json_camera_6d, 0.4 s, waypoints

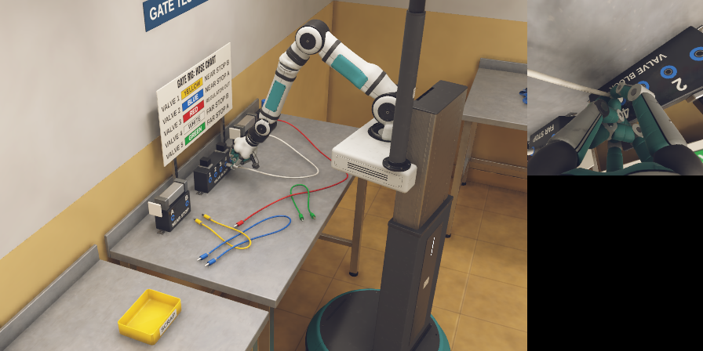R -128 -50 2450, -54 57 62, -73 -68 -2, 19, tips 0 23 110, 10 -12 146, -16 -17 84, 4 -7 128, -9 -11 145. Base. Camera 2131, 0 -86 -52
{"arm": {"position": [-0.128, -0.050, 2.450], "rotation": [-0.411, 0.468, -0.783, -0.734, -0.679, -0.021], "gripper": 0.019, "thumb": [0.000, 0.023, 0.110], "index": [0.010, -0.012, 0.146], "middle": [-0.016, -0.017, 0.084], "ring": [0.004, -0.007, 0.128], "little": [-0.009, -0.011, 0.145]}, "base": [0.000, 0.000, 0.000]}

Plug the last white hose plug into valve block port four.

{"arm": {"position": [-0.148, -0.060, 2.454], "rotation": [-0.410, 0.468, -0.783, -0.722, -0.691, -0.034], "gripper": 0.031, "thumb": [0.000, 0.028, 0.100], "index": [-0.005, -0.001, 0.135], "middle": [-0.012, -0.017, 0.093], "ring": [0.013, -0.017, 0.111], "little": [0.005, 0.000, 0.135]}, "base": [0.000, 0.000, 0.000]}
